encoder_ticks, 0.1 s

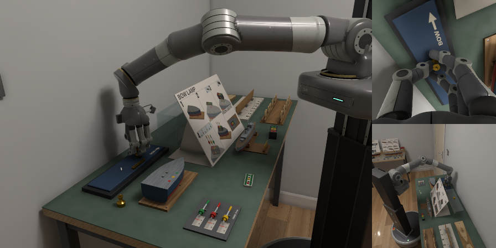R joints 8 82 -54 61 41 81 168, 641 -360 854, -2 7 -100, -32 94 7, 6, tips 0 -11 174, 30 -3 174, 0 19 178, -30 -2 174. Torso joints 868. Base. Camera 820 664 1334, -33 -88 -35, -93 36 -2
2136,2980,1430,2745,2518,2964,3956,6,0,-11,174,30,-3,174,0,19,178,-30,-2,174,868,0,0,2048

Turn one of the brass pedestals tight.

2127,2980,1425,2767,2539,2954,3999,0,0,4,167,30,-2,174,0,2,173,-30,-1,174,868,0,0,2048
